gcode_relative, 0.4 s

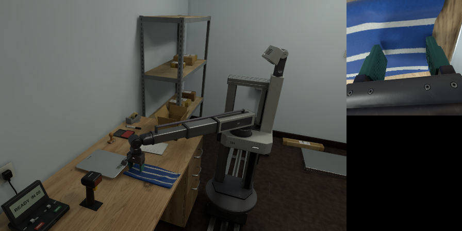R 634 -550 773, 0 0 -100, -2 -100 0, 64. Base. Camera 1629 40 1647, -85 -31 -42, -35 93 3

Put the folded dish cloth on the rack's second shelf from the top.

G91 G1 X-0.1 Y-0.1 Z-1.5
